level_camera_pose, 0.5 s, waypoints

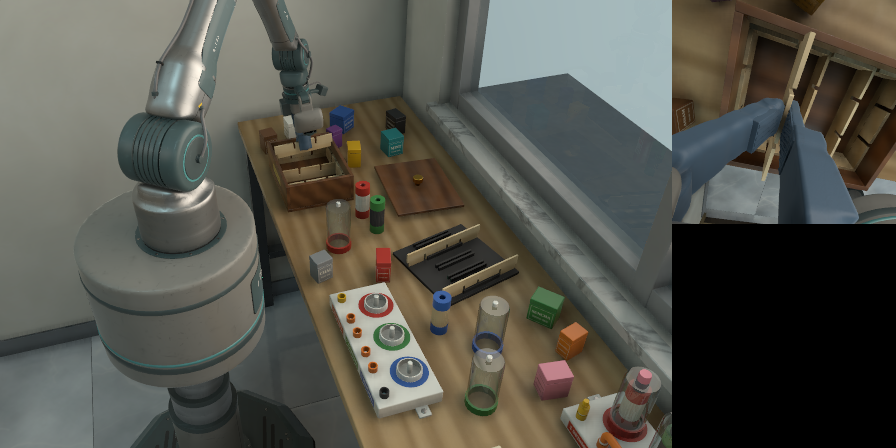R -95 907 1490, 9 100 0, 29 -3 -96, 3. Base. Camera 1000, -1 62 79, 100 1 0
R476727622509600500529497404003 B500500500

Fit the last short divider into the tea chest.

R476730622502600498529497404000
